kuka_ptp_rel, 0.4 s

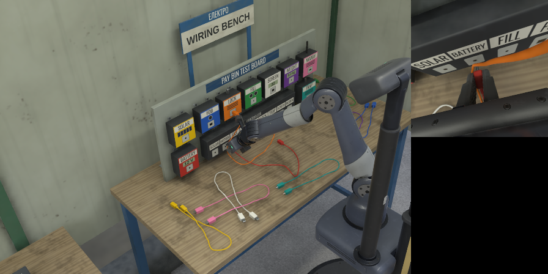R joints -26 32 90 -42 25 57, 600 192 62, 66 1 -75, 2 -100 1, 14. Torso joints 405. Base. Camera -602 1150 1242, 67 -46 -58, -62 -78 -8

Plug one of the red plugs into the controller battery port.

PTP_REL {A1 0.16, A2 0.96, A3 0.39, A4 -8.25, A5 -2.76, A6 7.89}
GRIP(0.0)
